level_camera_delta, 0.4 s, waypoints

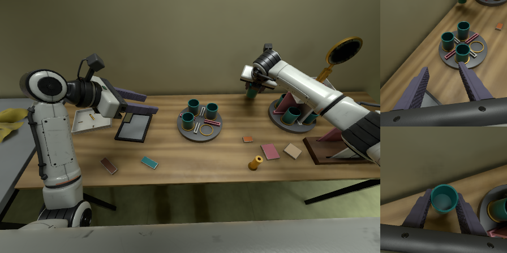R 295 481 562, 25 82 52, 90 0 -43, 47. L -141 378 364, 56 68 47, 65 0 -76, 62. Base. Camera 562, 0 81 58, 100 0 0

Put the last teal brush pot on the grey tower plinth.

R391430400499478500492 L500500500 B500500500
